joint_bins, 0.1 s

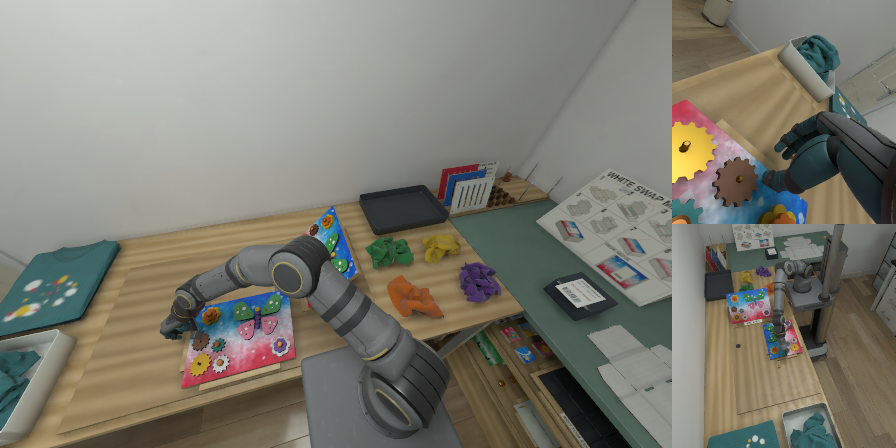R joints -33 56 32 79 -8 20 -34, 334 501 69, 0 -1 -100, 6 100 -1, 25, tips 13 20 105, 18 57 106, 3 58 106. Torso joints 575. Base. Camera 17 140 748, 67 -17 -72, -25 -97 0

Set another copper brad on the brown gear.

114 141 114 101 129 136 145 45 129 134 127 128 124 127 128 125 128 128 128 128 128
